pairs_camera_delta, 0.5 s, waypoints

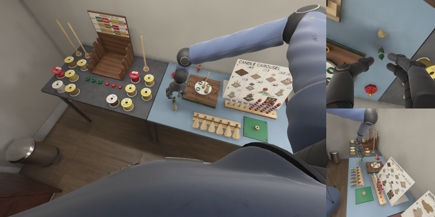R 88 -95 994, -4 36 93, -100 4 -5, 34, tips 0 -29 176, 15 28 178, -15 28 178. Base. Camera 931, 0 -48 -88

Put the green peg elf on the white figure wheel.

position x=+0 y=+26 z=+51 rotation rx=-0.1 ry=-0.5 rz=+0.3 grip=-6 thumb thumb_x=+0 thumb_y=+2 thumb_z=+0 index index_x=+0 index_y=-2 index_z=+0 middle middle_x=+0 middle_y=-2 middle_z=+0 | base forward=+0 left=+0 turn_left=+0.0
